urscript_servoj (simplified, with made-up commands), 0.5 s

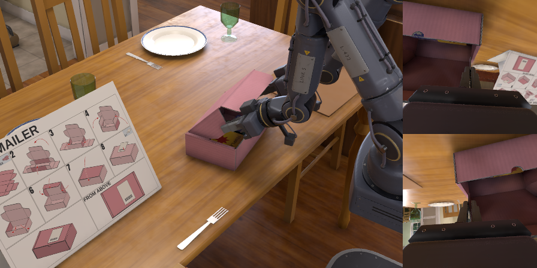R joints -65 64 -42 121 25 -29 20, 505 -16 127, 81 4 -59, -2 100 5, 7. L joints -20 42 -19 134 17 -50 -8, 490 189 128, 81 8 -58, -12 99 -4, 2. Torso joints 513. Base. Camera -94 1161 941, 45 -66 -59, -82 -57 0
right: servoj([-1.1431, 1.1227, -0.7303, 2.1169, 0.4283, -0.5111, 0.3418])
right: rq_move(238)
left: servoj([-0.3521, 0.7386, -0.3358, 2.3455, 0.3005, -0.8672, -0.1392])
left: rq_move(251)
set_torso([0.513])
set_base([0.000, 0.000, 0.0000])

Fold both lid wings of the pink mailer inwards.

right: servoj([-1.1745, 1.0649, -0.7497, 2.1910, 0.4098, -0.5214, 0.3264])
right: rq_move(199)
left: servoj([-0.3451, 0.7371, -0.3333, 2.3432, 0.2864, -0.8553, -0.1364])
left: rq_move(254)
set_base([0.000, 0.000, 0.0001])
